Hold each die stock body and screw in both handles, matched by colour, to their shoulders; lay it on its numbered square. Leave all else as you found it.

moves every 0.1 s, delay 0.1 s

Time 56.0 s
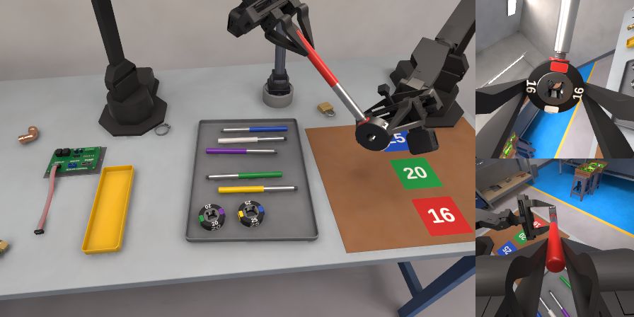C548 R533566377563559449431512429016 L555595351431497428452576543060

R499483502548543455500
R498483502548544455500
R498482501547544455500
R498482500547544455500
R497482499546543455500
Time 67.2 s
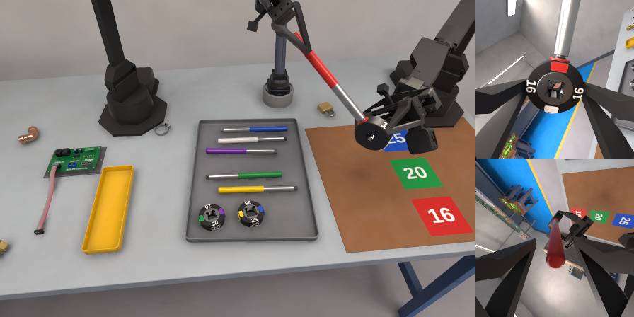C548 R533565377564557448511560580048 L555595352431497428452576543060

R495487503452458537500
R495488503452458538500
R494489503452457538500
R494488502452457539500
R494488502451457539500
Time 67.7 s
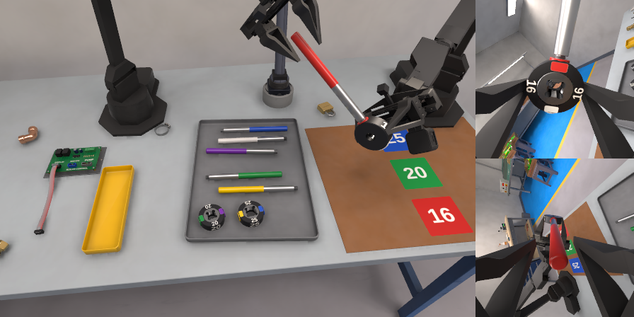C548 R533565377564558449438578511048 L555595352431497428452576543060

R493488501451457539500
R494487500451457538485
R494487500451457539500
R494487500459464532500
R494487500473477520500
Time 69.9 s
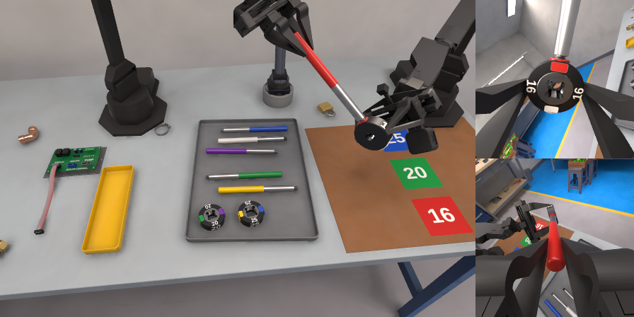C548 R532567378562560450425528440016 L555595352431497428452577543060

R498482502547545455500
R497482501546544455500
R497482500546544455500
R497481499546544455500
R496482499546544455500
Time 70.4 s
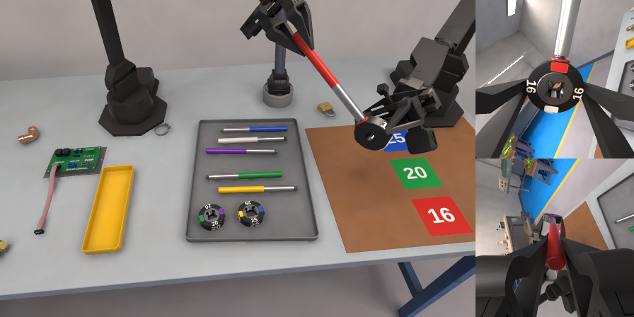C548 R533566378564558450448581528016 L555595352430497428452576543060

R496482499546544456500
R495482499545544456500
R495482498545544456500
R495482498545544455500
R494483498545544456500
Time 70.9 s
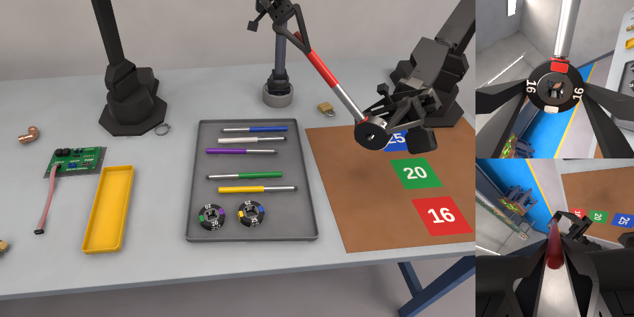C548 R533565377564557448527546585016 L555595352430497428452576543060

R494484498545544456500
R493484498545544456500
R493485498545544456500
R492485498545544457500
R492486499545544457500
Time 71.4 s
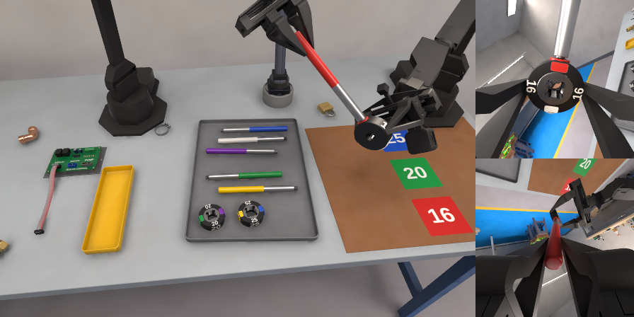C548 R533565377563557447577462551016 L555595352430497428451576544060

R491487499546545457500
R492487500546546456500
R492487500547546456500
R493487501547545456500
R494487502546545456500
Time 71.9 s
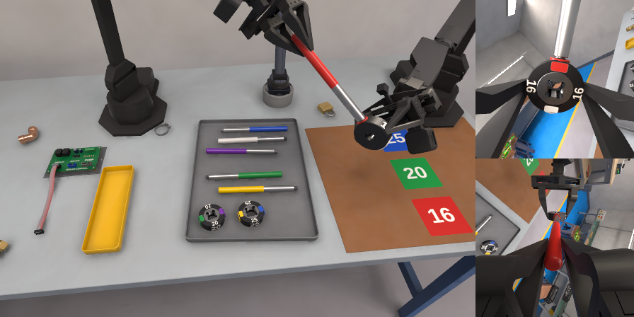C548 R532566376561558447544419462016 L555595352430497428452576543060

R494486502544543458510
R495486502531531469504
R495485502514515483507
R496483501490492503500
R497482500470474520524
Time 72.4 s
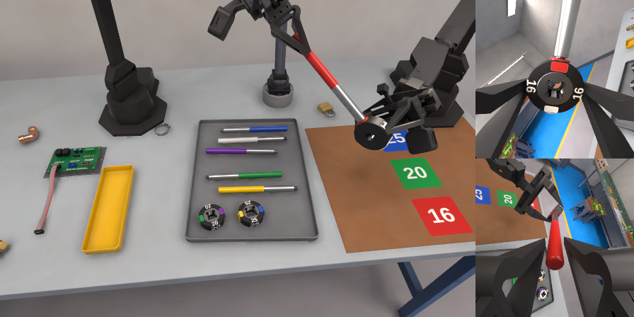C548 R531566377561560447488442420026 L555595352431497428452576543060

R497481499456462532500
R497482499451457537500
R497482500450456539500
R497482501450456539500
R497482501450456539500
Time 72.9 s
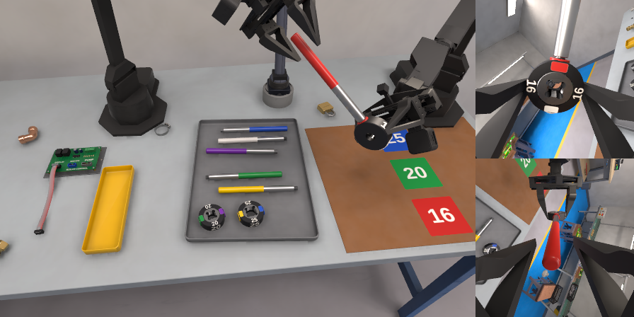C548 R532566376562558447554420475048 L555595352431497428452576543060

R498482502450456538500
R499482502450456538500
R499482503451456537500
R499483504451456538500
R498484504451456538500
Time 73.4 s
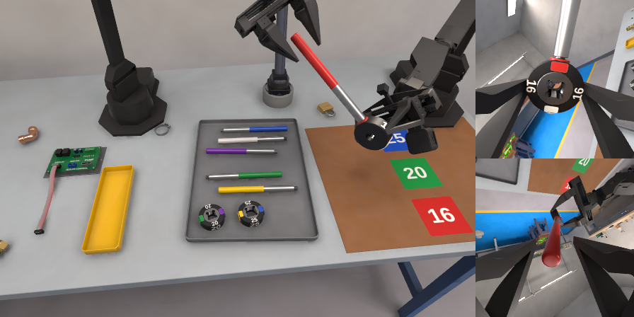C548 R533565376563557447575474561048 L555595352431497428452576543060

R497485504451456538500
R497486504452456538500
R496486504451456538500
R496487503451457538500
R495487503451457538500
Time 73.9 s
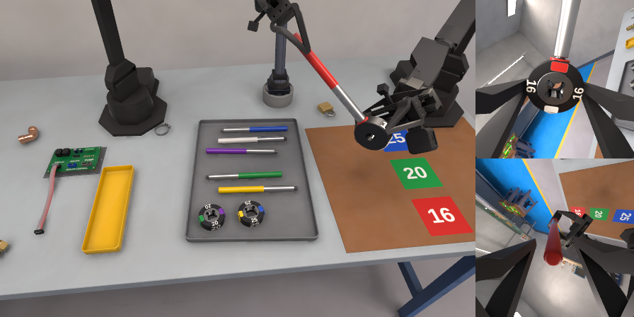C548 R533565377564557449515556582048 L555595352431497428452576543060

R495488504451456538500
R494488504451456539500
R494489504451456539500
R493489502451456539500
R493488502451456540500
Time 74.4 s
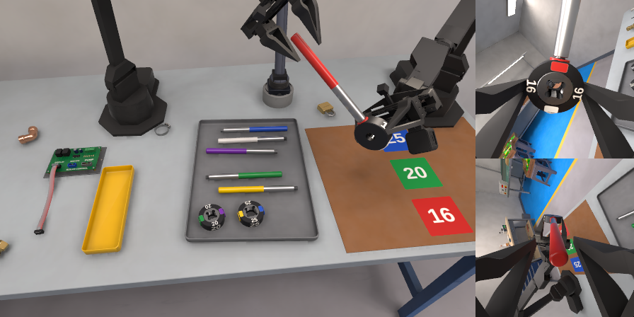C548 R533566378564558449440578514048 L555595352431497428452576543060

R492488501451456540500
R492488500451456540485
R493486500450456539500
R493486499452458537500
R493485500465470526500
